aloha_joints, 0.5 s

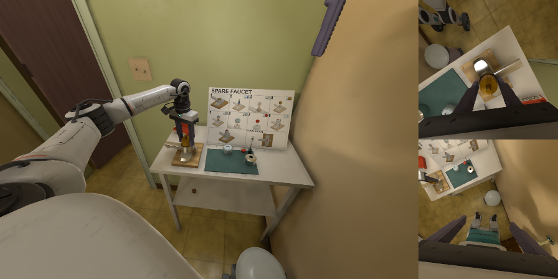R joints 151 -4 -111 47 151 -115 53, 372 2 506, 0 0 -100, 0 -100 0, 128. L joints 76 63 -70 74 -98 96 -163, 500 481 92, 0 0 -100, -13 99 0, 57. Torso joints 393. Base. Head 38 37. Camera 138 54 514, 63 49 -60, 62 -79 0
[1.329, 1.106, -1.223, 1.295, -1.712, 1.670, -2.847, 0.44, 2.629, -0.061, -1.932, 0.822, 2.632, -2.013, 0.933, 1.00, 0.393, 0.000, 0.000, 0.000, 0.666, 0.644]

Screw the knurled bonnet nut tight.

[1.311, 1.103, -1.193, 1.293, -1.723, 1.680, -2.178, 0.44, 2.629, -0.061, -1.932, 0.822, 2.632, -2.013, 0.933, 1.00, 0.393, 0.000, 0.000, 0.000, 0.664, 0.642]
